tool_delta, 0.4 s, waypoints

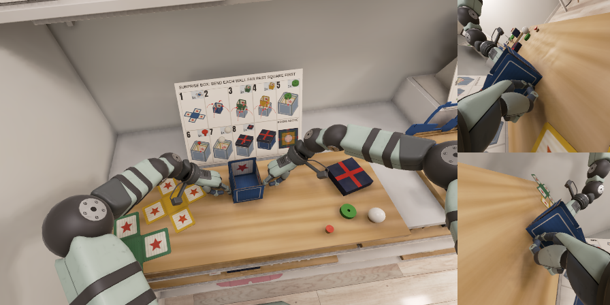R 126 687 398, -2 100 -1, -98 -3 -18, 0, tips 28 65 80, 24 91 102, 4 34 54, -8 31 50. L -81 687 363, 4 100 1, -98 4 -17, 0, tips 28 -65 79, 24 -90 103, 4 -34 53, -9 -32 50. Base. Camera 715, -4 79 61, 100 5 0

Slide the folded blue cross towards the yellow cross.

R489514493499500507500t500500500i500502499r500500500 L476526491501500507500t500500500i501497499m500500500r500501501 B500500500
